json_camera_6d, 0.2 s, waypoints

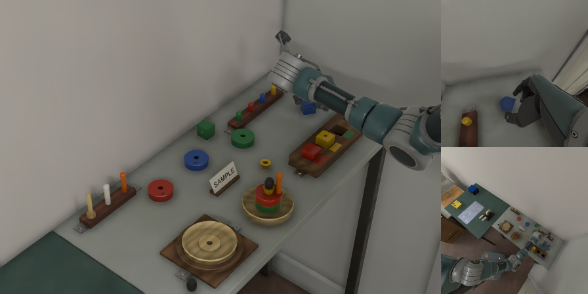R 218 -117 1782, -13 36 92, 97 -15 20, 26, tips 15 18 125, 15 75 125, 6 43 74, -10 40 66, -21 39 60. Base. Camera 1077, 2 -78 -63
{"arm": {"position": [0.218, -0.117, 1.782], "rotation": [-0.213, -0.919, 0.331, 0.968, -0.152, 0.201], "gripper": 0.026, "thumb": [0.015, 0.018, 0.125], "index": [0.015, 0.075, 0.125], "middle": [0.006, 0.043, 0.074], "ring": [-0.010, 0.040, 0.066], "little": [-0.021, 0.039, 0.060]}, "base": [0.000, 0.000, 0.000]}

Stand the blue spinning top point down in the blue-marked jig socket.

{"arm": {"position": [0.218, -0.102, 1.796], "rotation": [-0.217, -0.919, 0.328, 0.968, -0.158, 0.196], "gripper": 0.027, "thumb": [0.015, 0.018, 0.124], "index": [0.015, 0.075, 0.125], "middle": [0.006, 0.043, 0.074], "ring": [-0.010, 0.040, 0.066], "little": [-0.021, 0.039, 0.059]}, "base": [0.000, -0.001, -0.001]}
